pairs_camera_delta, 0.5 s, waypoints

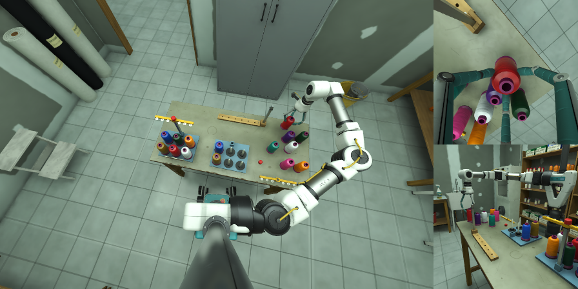R 486 -162 1004, 1 36 93, 100 -7 2, 47, tips 0 -29 198, 26 15 199, -27 16 199. Base. Camera 1032, -1 -36 -93

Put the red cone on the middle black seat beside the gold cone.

position x=-178 y=+64 z=-74 grip=-15 thumb thumb_x=+0 thumb_y=+20 thumb_z=-5 index index_x=-27 index_y=-15 index_z=-9 middle middle_x=+26 middle_y=-15 middle_z=-9 | base forward=+0 left=+0 turn_left=+0.0
